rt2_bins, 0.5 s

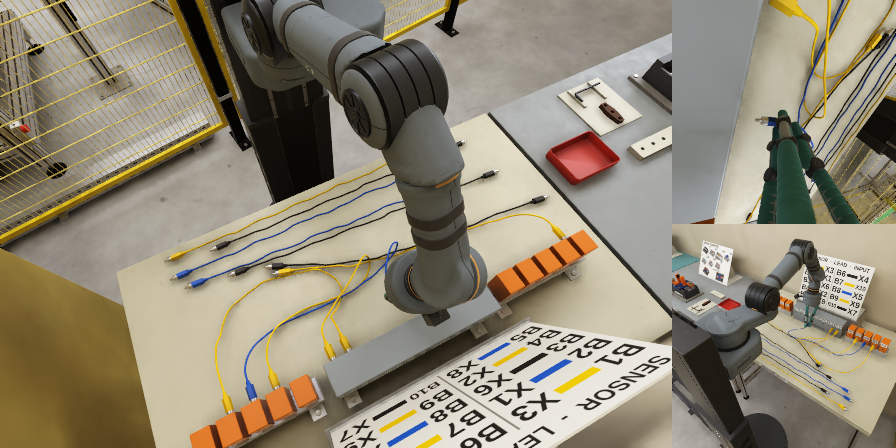R 566 -17 933, -27 -1 -96, -45 -88 13, 19. Base. Camera 730 -199 1683, -42 17 -89, 44 90 -4

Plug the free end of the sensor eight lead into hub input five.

0 142 127 128 128 125 122 235 128 128 128
